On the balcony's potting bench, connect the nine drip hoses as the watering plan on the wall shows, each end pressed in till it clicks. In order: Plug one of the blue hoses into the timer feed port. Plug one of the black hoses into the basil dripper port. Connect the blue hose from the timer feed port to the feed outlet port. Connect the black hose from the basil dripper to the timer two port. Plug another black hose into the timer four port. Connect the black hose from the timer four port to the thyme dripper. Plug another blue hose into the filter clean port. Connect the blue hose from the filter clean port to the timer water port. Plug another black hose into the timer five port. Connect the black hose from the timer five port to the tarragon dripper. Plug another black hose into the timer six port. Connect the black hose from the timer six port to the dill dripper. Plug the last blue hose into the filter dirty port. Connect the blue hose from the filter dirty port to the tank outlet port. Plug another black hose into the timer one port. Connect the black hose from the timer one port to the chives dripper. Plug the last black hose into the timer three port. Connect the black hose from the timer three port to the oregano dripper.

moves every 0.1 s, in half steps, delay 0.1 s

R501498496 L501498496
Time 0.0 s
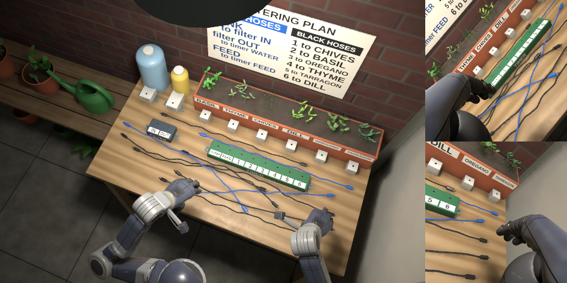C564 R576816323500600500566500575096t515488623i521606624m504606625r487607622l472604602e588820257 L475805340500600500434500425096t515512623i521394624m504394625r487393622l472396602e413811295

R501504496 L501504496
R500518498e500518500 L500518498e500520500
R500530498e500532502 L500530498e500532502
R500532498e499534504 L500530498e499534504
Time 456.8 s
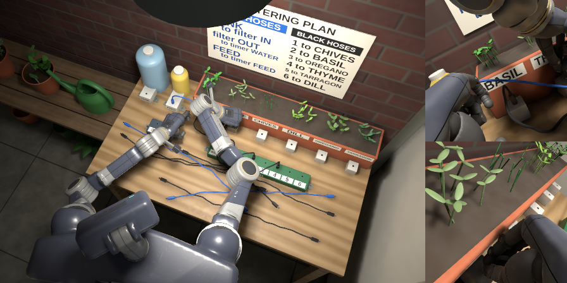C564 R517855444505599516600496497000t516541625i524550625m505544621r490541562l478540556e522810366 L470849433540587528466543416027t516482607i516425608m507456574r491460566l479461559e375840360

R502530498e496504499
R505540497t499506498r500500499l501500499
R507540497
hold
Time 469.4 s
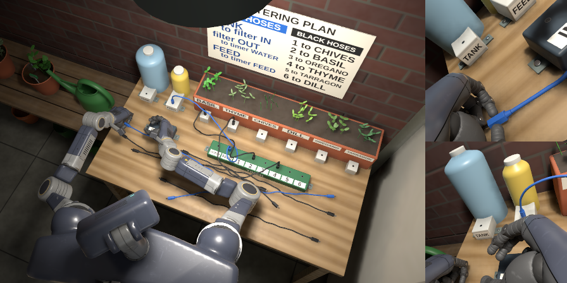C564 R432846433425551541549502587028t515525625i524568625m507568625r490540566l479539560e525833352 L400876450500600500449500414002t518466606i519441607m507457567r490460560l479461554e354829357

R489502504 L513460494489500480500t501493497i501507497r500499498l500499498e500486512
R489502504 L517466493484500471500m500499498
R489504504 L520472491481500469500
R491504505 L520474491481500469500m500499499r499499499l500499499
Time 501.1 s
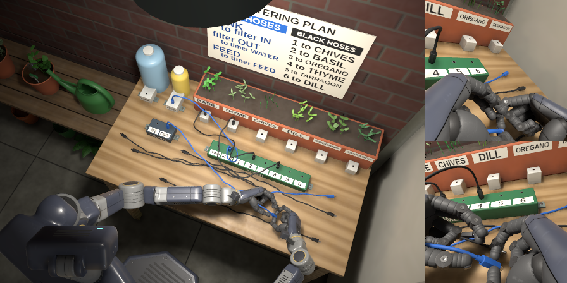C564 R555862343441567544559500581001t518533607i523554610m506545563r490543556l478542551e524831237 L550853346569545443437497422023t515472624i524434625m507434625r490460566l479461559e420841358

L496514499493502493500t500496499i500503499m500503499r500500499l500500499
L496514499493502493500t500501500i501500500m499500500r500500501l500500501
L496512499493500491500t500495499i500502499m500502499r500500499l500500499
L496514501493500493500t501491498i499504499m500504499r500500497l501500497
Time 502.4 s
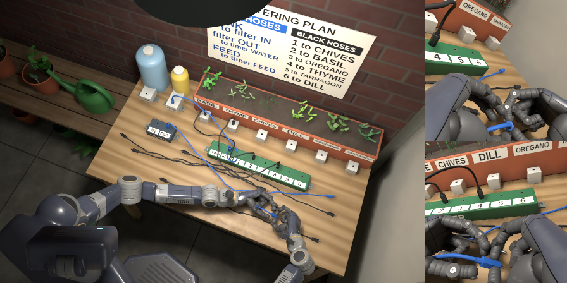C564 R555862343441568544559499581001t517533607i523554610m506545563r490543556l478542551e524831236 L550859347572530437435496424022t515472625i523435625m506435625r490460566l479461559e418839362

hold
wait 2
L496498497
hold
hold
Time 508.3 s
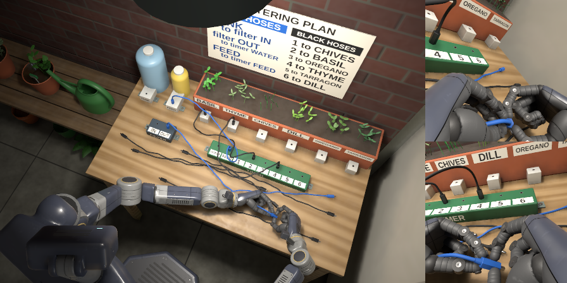C564 R555862343441567544559499581004t516531607i523555609m506545563r490543556l478542551e524831236 L549860346572530437435496424000t515459624i523444625m507449625r490459561l478460555e417840361

Rt500493500i501512499m500499503r500499502l500499501
Rt499485499i498517499m500500506r500497503l501497503
Rt499486501i496516499m500498507r500499505l500499504
Rt500494499i494509499m500500506r500499503l500499503
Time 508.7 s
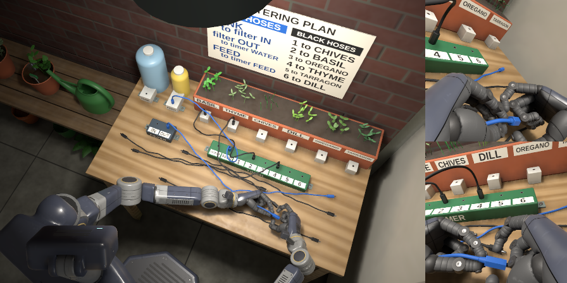C564 R555862343441567544559500581022t516520607i523570609m506544567r490541558l478540553e524831237 L549860346572530437435496424000t515458624i523445625m507449625r490459561l478460555e417840361

Rt500501499m500500505r500500502l500499506
Rt501503499i497500500r500500502
Rm500500502r500500502
R501496496i499500500r500500502
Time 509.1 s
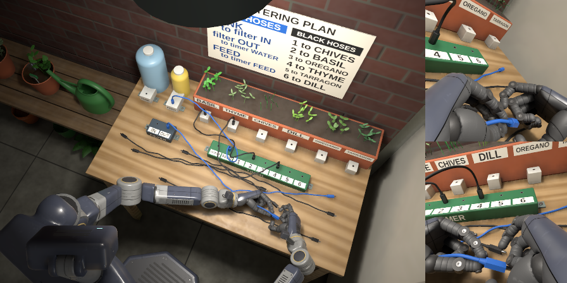C564 R555862343441567544559500581026t516518607i517575608m506544573r490541562l478539559e524831237 L549860346572530437435496424000t515458624i523445625m507449625r490459561l478460555e417840361

R507492491m500500501r500500502 L498494498
R514488488r500500502 L496492499
R517484484r500500502 L493490503
R517480482 L487480518502498502500
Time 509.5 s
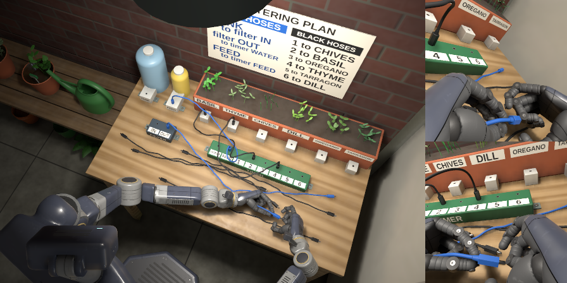C564 R557861341441567544559500581026t516519607i516575608m506544574r490541564l478539559e524830236 L549859346572530437435496424000t515458624i523445625m507449625r490459561l478460555e417840361

R517476480500500498500r500499501e511482492 L476462539503496507500e480502513
R511472479499500496500 L465446557503496509500
R503466480499498494500 L457436568504494511500
R498462484501498492500 L455434572504494511500
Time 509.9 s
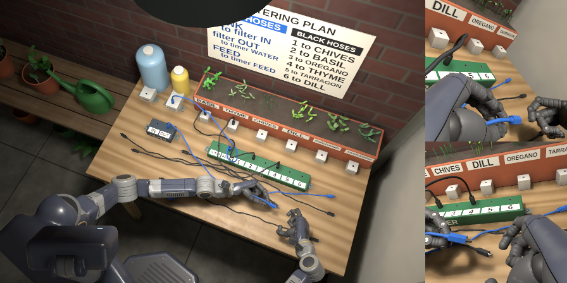C564 R561855337442569543559498581026t516519607i516575608m506544574r490540566l478539559e526826233 L542848358572536441438494422000t515458624i523445625m507449625r490459561l478460555e411840366

R494460485502498490500 L456432574504494511500
R492460485502498490500 L456430574506494513500
R488458486502498490500 L456430574506496513500e483458548
R484460487502498488500 L456432574504496511500e485454548
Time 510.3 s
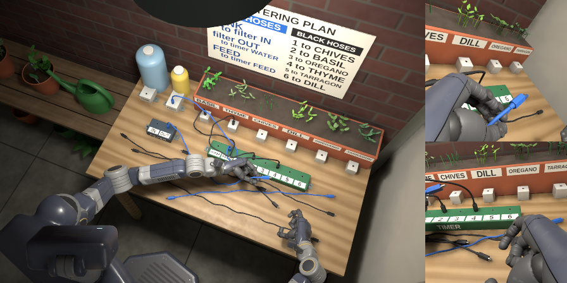C564 R560847334446572544558494582026t516519607i516575608m506544574r490540566l478539559e526825230 L534835373571544445442492419000t515458624i523445625m507449625r490459561l478460555e407836372

R481460489502498488500 L457432572504494511500e485454542
R477464492502498488500 L456432574504494511500e488452541
R472468498502498486500 L456432574504494513500e490448539
R469474503502498486500 L456434574506494513500e493444535
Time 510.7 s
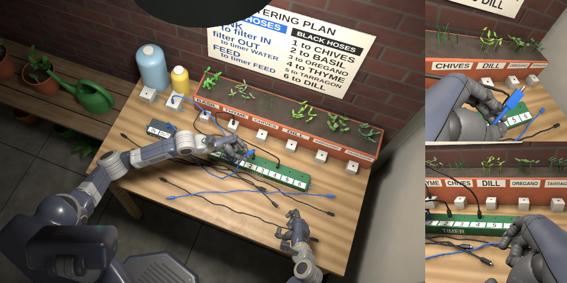C564 R557839332453577544555487582026t516519607i516575608m506544574r490540566l478539559e524823225 L524821390569552450447490416000t515458624i523445625m507449625r490459561l478460555e403826382

R467480507502498486500 L458432575506494511500e493442533
R462486510502498486500e496496489 L458434577506494513500e495438530
R459492514502498486500 L458438579506492515500e500432528
R459496516502498486500 L461442583507490519500
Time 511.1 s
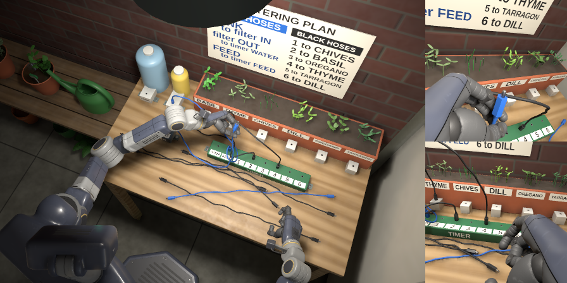C564 R550836334461581545553480583026t516519607i516575608m506544574r490540566l478539559e523822222 L515807407565561455452488413000t516458624i523445625m507449625r490459561l478460555e401813389

R459500518502496486500 L464450588511488524500
R461502518502498488500 L469458586512488526500
R463504519502498488500 L475470585512486528500
R462506521502498488500e503500505 L477484573514484530500
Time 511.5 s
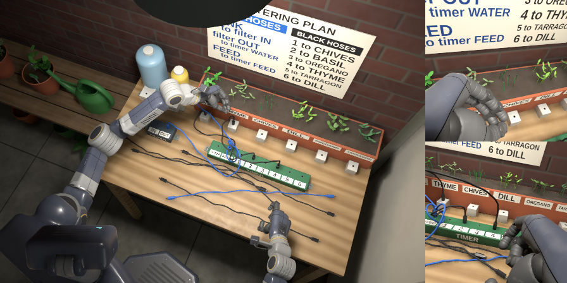C564 R541836338468583545549473583026t516519607i516575608m506544574r490540566l478539559e522823221 L507797427556575466462486408000t516458624i523445625m507449625r490459561l478460555e403797393

R460508520502498490500e503500507 L477498557515482533500
R461506518502498490500 L474512537515482533500
R462506521502498490500 L474528514514484530500
R462508521502498490500 L471544493514484530500
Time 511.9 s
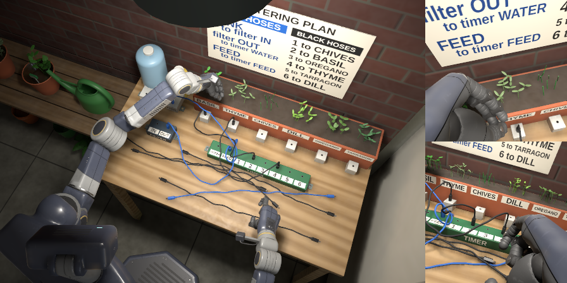C564 R533838343475585546545468584026t516519607i516575608m506544574r490540566l478539559e521825223 L501800438537591482479489403000t516458624i523445625m507449625r490459561l478460555e410783392

R462508521500498490500 L470560473513484532500e500506500
R462508521502500490500 L470574461514484530500
R462510521502500490500 L470584455512486528500
R462510521502498490500 L473592453507490521500
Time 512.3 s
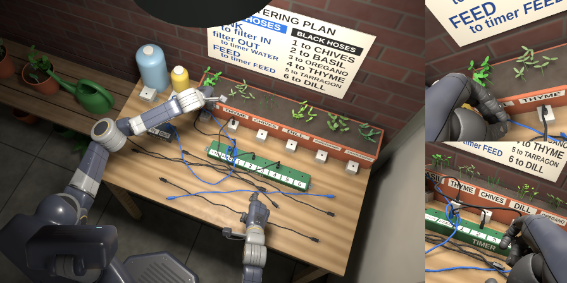C564 R525841348481587546541464584026t516519607i516575608m506544574r490540566l478539559e521829227 L494816431516599494493495400000t516458624i523445625m507449625r490459561l478460555e409788392

R464510521502498490500 L478594456504494513500e488546500
R464510523501498492500 L483596465e484550500
R464510523501500492500 L488596476e484550498
R464510521501500492500 L497588481
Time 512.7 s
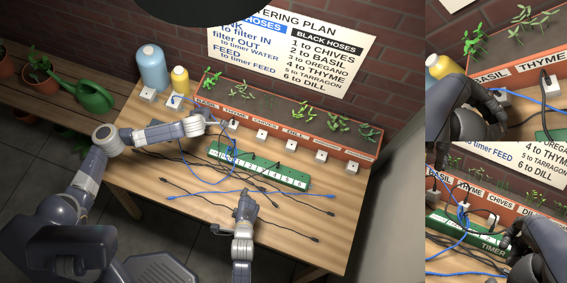C564 R519843352486587547538461584026t516519607i516575608m506544574r490540566l478539559e519833231 L490835424510599497496497400000t516458624i523445625m507449625r490459561l478460555e407796392

R467512519501498492500 L508576487
R471512518501498494500e494514523 L522552487
R474508514501500494500 L533526483
R480506511501500496500 L537508481
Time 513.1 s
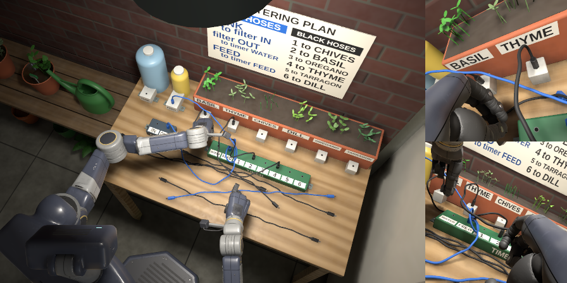C564 R512845357490588547535459584026t516519607i516575608m506544574r490540566l478539559e517838236 L494850422510599496496497400000t516458624i523445625m507449625r490459561l478460555e407804390

R483506507500498498500 L537502481
R489504504500500498500 L526500486
L511498494
hold
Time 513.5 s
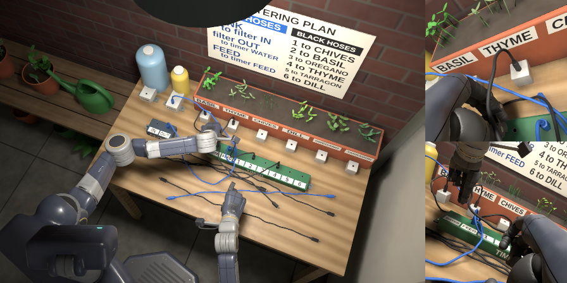C564 R509847358492588548535458584026t516519607i516575608m506544574r490540566l478539559e515841239 L501851418510599496496497400000t516458624i523445625m507449625r490459561l478460555e415804387

hold
hold
hold
hold
L498500500
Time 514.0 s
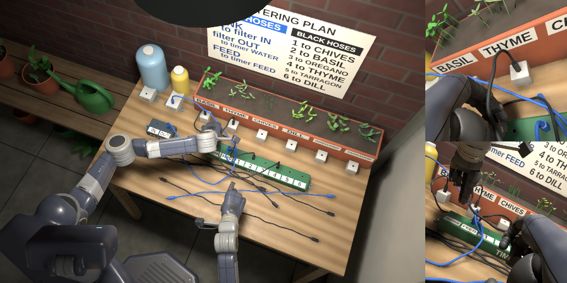C564 R509847358492588548535458584026t516519607i516575608m506544574r490540566l478539559e515841239 L501851418510599496496497400000t516458624i523445625m507449625r490459561l478460555e415804387

hold
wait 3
R505480497t500505500i500495500 L483482505t500499500i501499500m499500500r500500501
R513462492498500502500 L468462511t500507501i501493501m500492501r500500502l501500502e473484516
R532464479493498505500i500495500 L457450516500508500500t499515501i501487501m500484501r500501503l501501503e456476524
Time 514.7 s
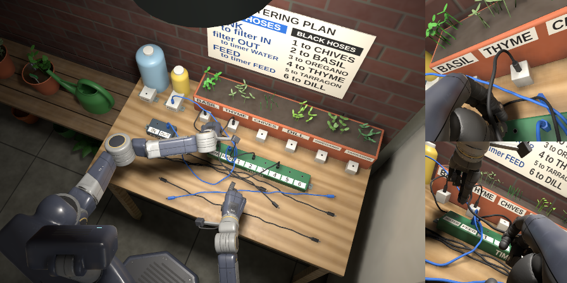C564 R510845358492588548535458584025t517519607i516574608m506544574r490540566l478539559e516840239 L500850419510599496496497400000t516458624i523445625m506449625r490459561l478460555e414804388

R552478465491498509500i500495500 L451450515502518500500t499517500i500487500m500483500r500501503l500501504
R565486459490500511500 L453452513502526500500i500491500m500488500r500501503l500500502
R567492460488498512500t501502500i501497500 L456454509502532502500l500500501
R567494460488498512500t501503500i500498500 L458456508502536502500
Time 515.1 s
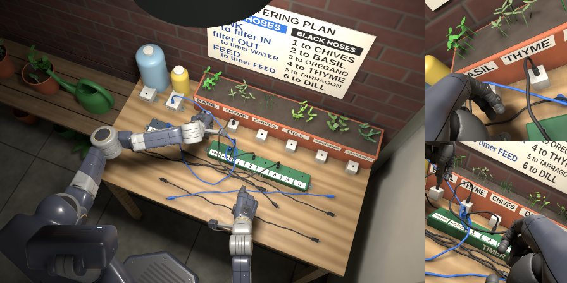C564 R520840352486590542536465587017t516524607i517568608m506544574r490540566l478539559e524830233 L490839422510599496484498401027t515474624i524432625m506432625r490460565l479461559e402800393

R567494460488498510500t501503500i500499500e518456476 L458458510500536500500
R567494460488498510500t500500499i500498499m500500499e515460482 L456466509500532500500t500501500
R567494460490500513500t500500499m500500497r500501498l501501498e512470490 L454478509502532500500
R565494459488500512500m499500500r500501500l501500500e511476496 L450492509502532500500
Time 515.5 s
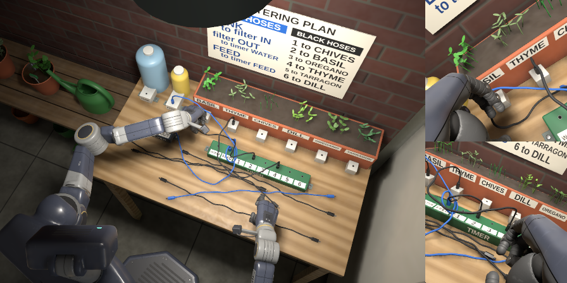C564 R536839343478592533537477590013t517527607i517566608m506544574r490540566l478539559e527820227 L481830424508600495459499409031t515476624i524430625m506430626r490460566l479461559e389798395

R565494459488498510500t500502500i500499500m500500499r500500499l501500499e514476502 L448504508500530500500
R565494461488498510500i500501501m500500502r500500502l500500501e516474504 L448508508500528500500
R567494462488498510500l500500501e517474509 L448512510502528500500
R565494461488498510500r500500501e518474513 L448514508502528500500
